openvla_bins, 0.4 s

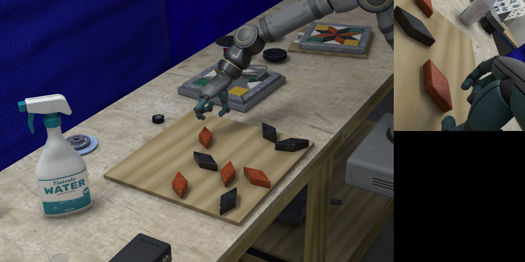R 36 -30 1576, -6 90 44, -84 19 -50, 27, tips 13 11 91, 13 65 91, 5 36 62. Base. Camera 802, -4 -87 -49

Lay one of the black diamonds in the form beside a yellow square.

119 166 68 135 161 132 82 128 129 127 128 129 128 128 128 128 128 128 128
